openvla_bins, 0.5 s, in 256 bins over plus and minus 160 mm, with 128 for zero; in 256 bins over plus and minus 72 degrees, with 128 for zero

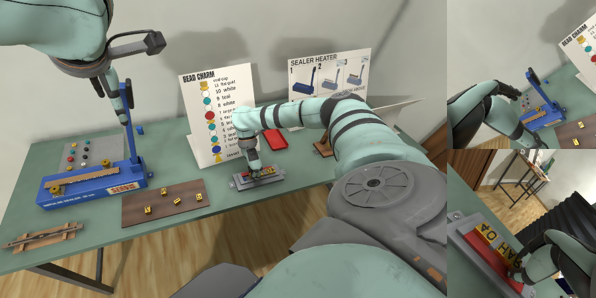R 103 91 745, -3 65 76, 32 73 -61, 11, tips 13 23 105, 12 55 106, 6 38 53. L -194 -79 370, -3 65 76, 59 62 -51, 81, tips 13 10 103, 18 -89 104, 3 -90 105. Base. Camera 661, 3 -65 -76

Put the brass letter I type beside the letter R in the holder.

113 113 101 128 134 136 70 128 123 128 128 133 128 128 128 133 128 128 128 128 128 128 255 128 128 128 128 128 128 128 128 128 128 128 128
